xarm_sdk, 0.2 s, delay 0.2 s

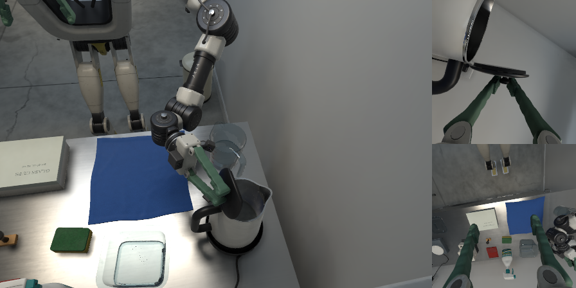R 433 9 1358, 0 0 -100, 0 100 0, 124. L 870 375 1195, 90 43 13, -24 21 95, 16. Camera 1098 283 1746, -54 16 -82, 18 98 7
right.set_servo_cartesian([433.1, 8.9, 1357.7, 179.9, 0.1, 179.9])
right.set_gripper_position(850)
left.set_servo_cartesian([870.0, 375.3, 1195.3, 82.2, 16.7, 113.2])
left.set_gripper_position(108)

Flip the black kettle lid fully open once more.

right.set_servo_cartesian([433.3, 8.7, 1357.7, 179.9, 0.0, 179.8])
left.set_servo_cartesian([871.0, 363.4, 1192.0, 80.2, 9.1, 112.9])
left.set_gripper_position(49)
